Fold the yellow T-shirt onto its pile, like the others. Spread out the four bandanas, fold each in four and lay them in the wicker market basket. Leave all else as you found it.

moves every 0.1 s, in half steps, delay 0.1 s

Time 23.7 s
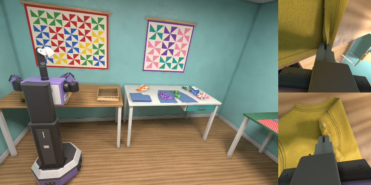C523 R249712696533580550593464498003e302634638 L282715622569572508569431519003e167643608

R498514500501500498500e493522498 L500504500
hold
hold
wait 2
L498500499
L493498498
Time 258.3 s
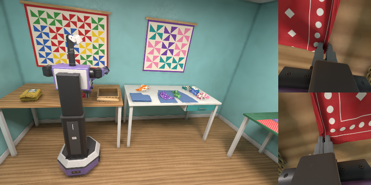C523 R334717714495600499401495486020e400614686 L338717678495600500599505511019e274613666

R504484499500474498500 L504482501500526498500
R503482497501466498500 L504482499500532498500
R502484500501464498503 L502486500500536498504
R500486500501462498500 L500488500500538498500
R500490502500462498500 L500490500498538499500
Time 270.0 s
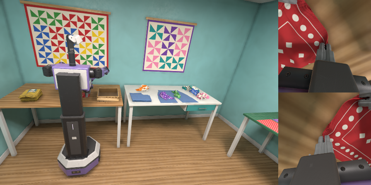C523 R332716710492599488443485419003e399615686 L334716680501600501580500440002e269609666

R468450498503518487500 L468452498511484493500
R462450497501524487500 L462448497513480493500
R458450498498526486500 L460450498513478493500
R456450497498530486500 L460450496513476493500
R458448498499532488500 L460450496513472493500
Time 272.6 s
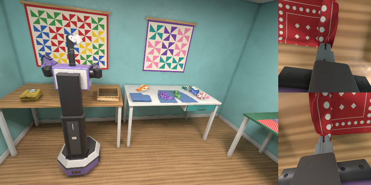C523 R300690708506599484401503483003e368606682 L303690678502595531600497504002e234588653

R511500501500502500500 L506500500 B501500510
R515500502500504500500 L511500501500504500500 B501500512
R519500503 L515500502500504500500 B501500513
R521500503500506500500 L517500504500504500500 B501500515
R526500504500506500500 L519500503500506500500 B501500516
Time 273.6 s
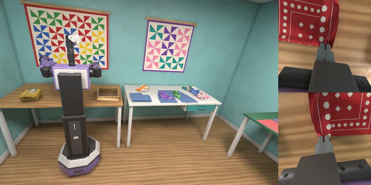C523 R297690707506599485402503481003e367604690 L300690677501595531600497508002e233588647

R541500508500510498500 L533500506500510500500 B502500523
R544500510500510498500 L533500508500510500500 B502500524
R546500509500510500500 L535500508500510500500 B502500524
R548500510500510500500 L535498508500510500500 B502500525
R550498510500512500500 L537498509500510500500 B502500525
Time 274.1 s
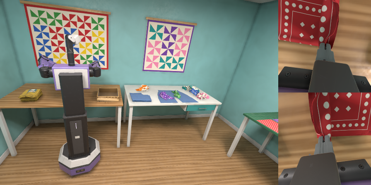C523 R295690707507599485402503479003e366602696 L299690677500595531600497508002e233589643

R550498510500512500500 L537500509500512500500 B502500526
R550500510500512500500 L537500509500512498500 B502500526
R550500510500512500500 L537500509500512498500 B502500526
R550500510500512498500 L537500509500512500500e520510515 B502500525
R552500511500512500500 L539500509500512500500 B502500525
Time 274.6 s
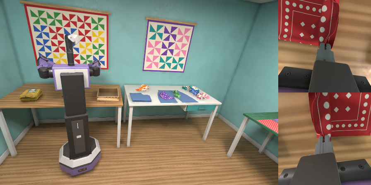C523 R295690706506599485402503479003e366600703 L299690676501595531600497509002e233590638

R552500511500512500500 L539500509500512500500 B502500524
R550500512500512500500 L539498509500510500500 B502500524
R548500510500512498500 L537500509500510500500 B502500523
R548500510500510500500 L535500510500510500500 B502500523
R546500509500510500500e542484504 L535500508500510500500 B502500521
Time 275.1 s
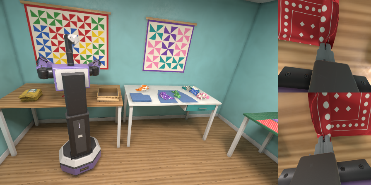C523 R296690707506599485402503480003e367598709 L299690676500595531600497509002e234591634

R546500509500510500500e542488504 L533500508502510500500 B502500520
R544498510500510498500 L533500508502510500500 B502500519
R542498510500510498500 L531500509500510500500 B502500518
R537498509500510500500 L529498509500510500500 B501500516
R535500508500508500500 L527498508500508500500 B501500514
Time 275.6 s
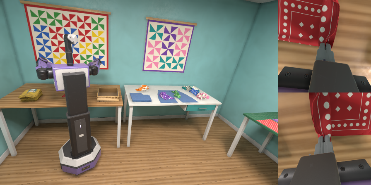C523 R297690707507599485402503480003e367596713 L300690677501595531600497508002e235592631

R534500506500508500500 L526500506500508500500 B501500512
R533500506500506500500 L524500504500506500500 B501500511
R527500508500506500500 L520500505500506500500 B501500510
R522500505500506500500 L517500504500506500500 B501500508
R517500504 L514500505 B500500506
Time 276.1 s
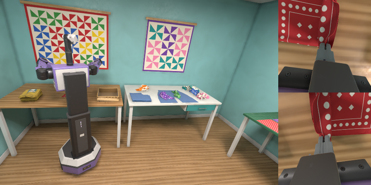C523 R298690708506599485402503482003e369596715 L302690677501595531600497506002e237593629

R517500502500504498500 L511500503500504500500
R515500502 L511498501 B500500502
R511500503500504500500 L508498500500502500500
R507500504 L506500500
R505500503 L503500503500502498500
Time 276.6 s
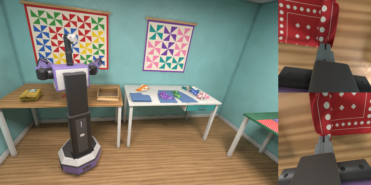C523 R301690708506599484401503484003e371595716 L303690678501595531600497504002e238593629

L502500501
hold
hold
hold
R490500501500506498500 L491500498500496498500
R479500499501512498500 L481502497501490498500
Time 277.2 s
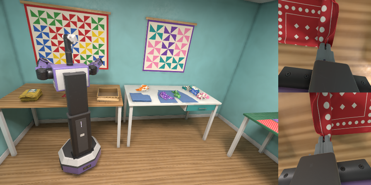C523 R301690708506599484401503484003e372595716 L304690678502595531600496503002e238593629

R464502497501520496500 L466504496501482496500
R453506495502526493500 L455508493502478493500
R443510496502532491500 L445510493501474489500
R439512497502536491500 L440516492499472488500
R437520495502536491500 L438522493497472486500
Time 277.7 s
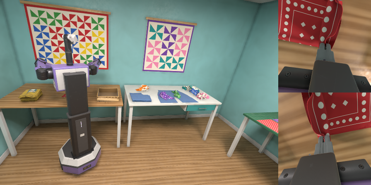C523 R294691708507598484400507499003e363597716 L296691677502595532598492516002e232594626

R439526497504534493500 L439528495496474484500
R441534496504532493500 L443532496496476483500
R444534498506530492500 L443534496495476481500
R444536498504528491500 L443536494495476481500
R444536498504526491500 L443536494496476483500
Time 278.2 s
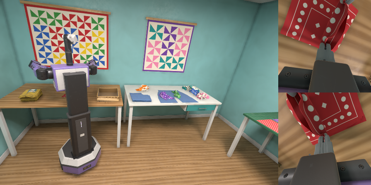C523 R280697707510598484404514525003e348602713 L283697676508595530592481535002e222600617

R443536496504524491500 L445536493496476483500
R443536496504524491500 L445536495496476483500
R446536497504526491500 L445536495495476481500
R448536497504526491500 L447536495495478481500
R452534498504524491500 L453534495496480483500
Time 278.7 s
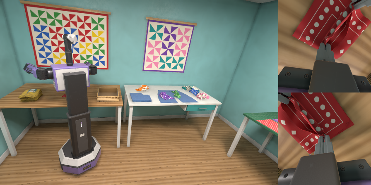C523 R268705706515598484412520544003e333611706 L271705675516594529580471552002e214607608

R460530496502520493500 L460530498496482484500e483534465
R470524497503516495500 L470522497497486488500
R479516499501512498500 L479516499498488490500
R488510501 L489508499
R494504501502504500500 L496504499
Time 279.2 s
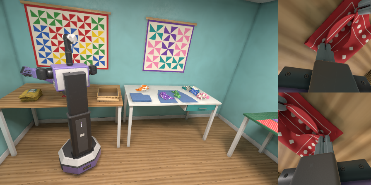C523 R259711706518597483421524557003e322620696 L262711675523593529569464562002e210614601

hold
hold
hold
hold
R498500500500498502500 L499500496502502500500
R495500503502496501500 L497502495503502497500
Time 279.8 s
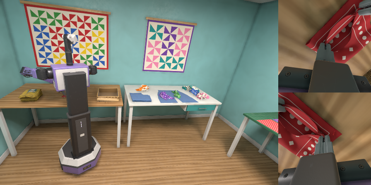C523 R259712706517597483422524558003e321621695 L262712675523593529568463563002e210614600

R493500504503494503500 L494502493505502497500
R491502504505494503500 L492502492505502497500
R488502503505494503500 L491502490506502499500
R489502505505494503500 L491504490506504499500
R489502505505494503500 L491504490505504497500
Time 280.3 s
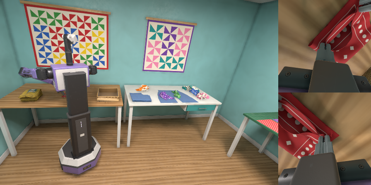C523 R257712706516598486420521555003e321621694 L260712673525591533569459560002e209615597

R504500501500502500500 L502500501498500500500
L507498502
hold
R503498503
hold
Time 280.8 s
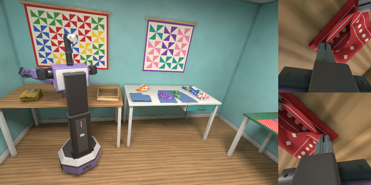C523 R257712706516598486420521556003e321621694 L260712674525591533569459560002e209615597

hold
R498500500502496500500 L500502498501502498500
R498502500502494500500 L498502499503504495500
R496504499501492498500 L495504497505506495500
R493506498501490496500 L491506496507506494500
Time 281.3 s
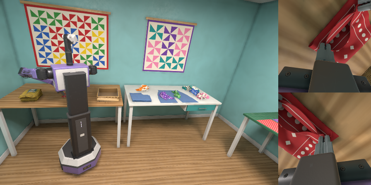C523 R257712706516598486418521554003e320621693 L260712674527590534569457558002e209615596

R489506497501490496500 L488508495509506494500
R489506497503488495500 L488508495509508494500
R491504498 L493506496509508494500
R494502500501492498500 L495504497
R496502501 L498504499503502497500
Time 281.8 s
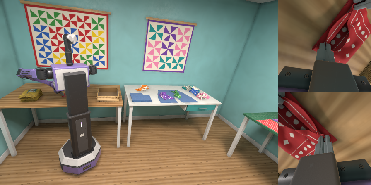C523 R255713705520597489416523548003e316625687 L258713673533586538570451551002e207617592

hold
L500502498
hold
hold
R500498502500500500513 L500500500500502500514
